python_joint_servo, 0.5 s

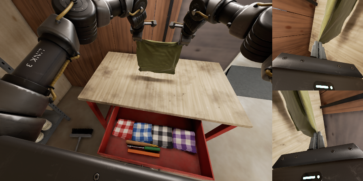R joints 107 5 -108 45 -60 -2 43, 817 -140 1150, 64 0 -77, 77 1 64, 3. L joints 108 2 -110 43 -61 -1 45, 814 119 1152, 64 1 -77, -77 0 -64, 2. Torso joints 767. Base. Camera 125 14 1458, 63 12 -77, 18 -98 0
right.servo_j([1.871, 0.081, -1.889, 0.780, -1.053, -0.036, 0.743])
right.gripper.move(0.003)
left.servo_j([1.882, 0.028, -1.919, 0.754, -1.059, -0.019, 0.788])
left.gripper.move(0.002)
torso.move(0.767)
base.move(0.000, 0.000, 0.000)

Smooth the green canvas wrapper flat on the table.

right.servo_j([1.814, 0.099, -1.879, 0.817, -1.051, -0.057, 0.757])
right.gripper.move(0.005)
left.servo_j([1.826, 0.042, -1.909, 0.791, -1.059, -0.044, 0.804])
left.gripper.move(0.000)
